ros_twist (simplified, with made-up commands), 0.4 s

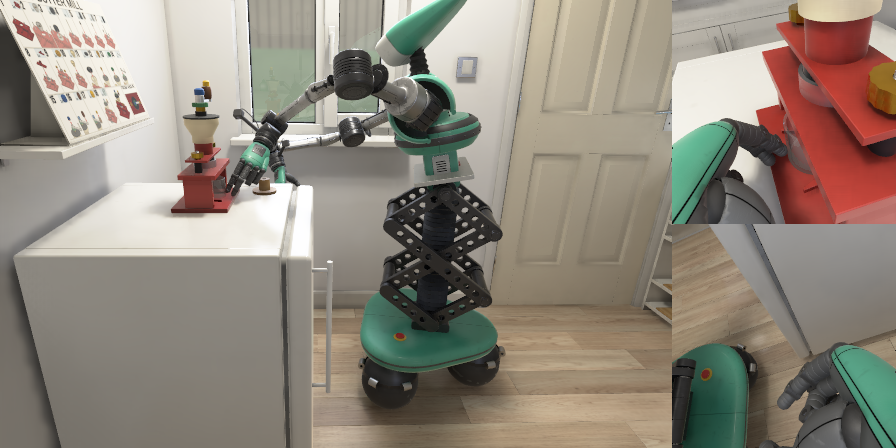R 497 -52 720, -76 -15 -63, 20 87 -45, 17, tips 15 24 124, 15 70 125, 7 43 74, -10 41 66, -21 39 60. L 573 412 881, 48 16 -86, 24 -97 -4, 88, tips 14 5 125, 23 -99 125, 6 -98 126, -10 -40 66, -22 -39 59. Base. Camera 97 1563 1219, 15 -93 -35, -99 -17 2

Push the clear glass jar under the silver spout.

right_twist: {linear: {x: 0.000, y: 0.000, z: 0.000}, angular: {x: 0.00, y: 0.00, z: 0.00}}
right_gripper: {position: 0.017}
right_thumb: {thumb_x: 0.000, thumb_y: 0.000, thumb_z: 0.000}
right_index: {index_x: 0.000, index_y: 0.000, index_z: 0.000}
right_middle: {middle_x: 0.000, middle_y: 0.000, middle_z: 0.000}
right_ring: {ring_x: 0.000, ring_y: 0.000, ring_z: 0.000}
right_little: {little_x: 0.000, little_y: 0.000, little_z: 0.000}
left_twist: {linear: {x: 0.041, y: 0.009, z: -0.001}, angular: {x: 0.00, y: 0.00, z: 0.00}}
left_gripper: {position: 0.088}
left_thumb: {thumb_x: 0.000, thumb_y: 0.000, thumb_z: 0.000}
left_index: {index_x: 0.000, index_y: 0.000, index_z: 0.000}
left_middle: {middle_x: 0.000, middle_y: 0.000, middle_z: 0.000}
left_ring: {ring_x: 0.000, ring_y: 0.000, ring_z: 0.000}
left_little: {little_x: 0.000, little_y: 0.000, little_z: 0.000}
cmd_vel: {linear: {x: 0.000, y: 0.000}, angular: {z: 0.000}}
